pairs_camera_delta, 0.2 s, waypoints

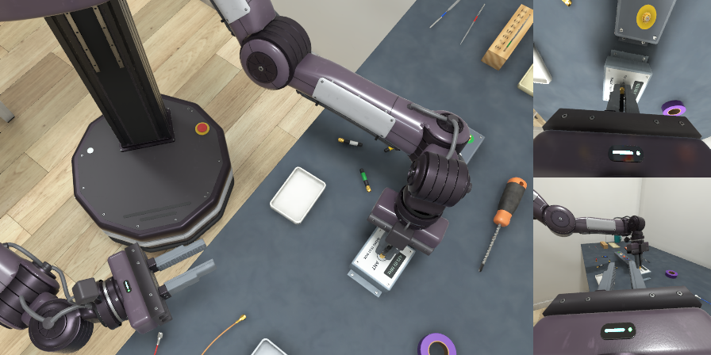R -92 114 684, 89 -42 19, 46 76 -46, 24. L 210 126 835, -15 60 79, 85 49 -21, 7. Camera 869, 0 -40 -92

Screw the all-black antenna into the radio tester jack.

R: position x=+0 y=-1 z=+0 | L: position x=+0 y=-1 z=+0 rotation rx=+0.0 ry=+6.9 rz=+16.1 grip=-7
